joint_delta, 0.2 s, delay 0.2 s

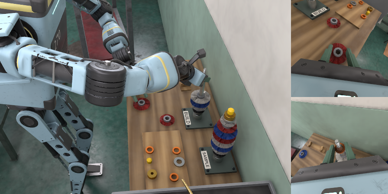R joints 104 32 -117 88 55 -19 -132, 628 -96 247, 62 49 -61, 62 -78 0, 32. L joints 46 35 -83 105 19 -29 -151, 381 5 43, 41 -67 -62, -85 -53 1, 43. Torso joints 508. Base. Camera 412 -938 971, -1 71 -70, 100 -1 -2

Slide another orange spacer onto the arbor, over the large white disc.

R385486546439389522530468 L505487481470476521525500
